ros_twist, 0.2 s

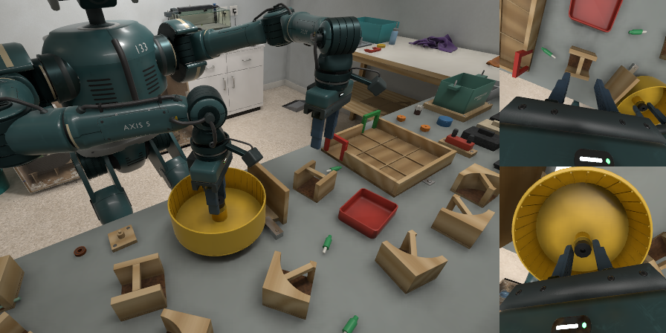R 510 -2 76, 1 0 -100, 60 -80 1, 36. L 579 245 159, 0 0 -100, 12 -99 0, 46. Base. Camera 880 -225 477, -61 52 -59, 66 75 -2

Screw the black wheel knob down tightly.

right_twist: {linear: {x: -0.001, y: -0.001, z: 0.003}, angular: {x: -0.04, y: 0.00, z: 2.08}}
right_gripper: {position: 0.036}
left_twist: {linear: {x: 0.000, y: 0.000, z: 0.000}, angular: {x: 0.00, y: 0.00, z: 0.00}}
left_gripper: {position: 0.046}
cmd_vel: {linear: {x: 0.000, y: 0.000}, angular: {z: 0.00}}
